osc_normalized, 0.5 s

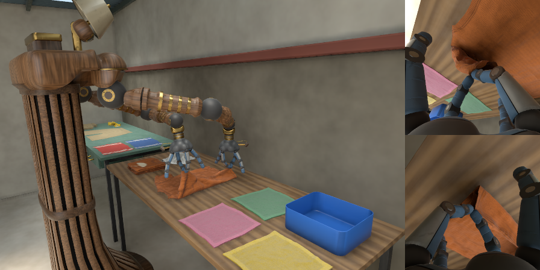R 787 -262 72, 0 0 -100, -100 1 0, 0, tips 0 -11 176, 116 0 177, 2 4 171, -125 0 174. L 443 -259 134, -2 -26 -96, 10 96 -26, 0, tips 0 10 176, 115 0 177, 0 -9 175, -116 0 177. Base. Camera -379 -1419 649, 62 75 -22, 77 -64 -4

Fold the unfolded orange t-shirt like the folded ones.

[0.001, 0.119, -0.091, 0.000, 0.000, 0.000, 1.00, 0.000, 0.000, 0.000, 0.000, 0.000, 0.000, 0.000, 0.000, 0.000, 0.000, 0.000, 0.000, 0.003, 0.322, -0.215, -0.042, 0.013, -0.122, 1.00, 0.000, 0.000, 0.000, 0.000, 0.000, 0.000, 0.000, 0.000, 0.000, 0.000, 0.000, 0.000, 0.000, 0.000, 0.000]
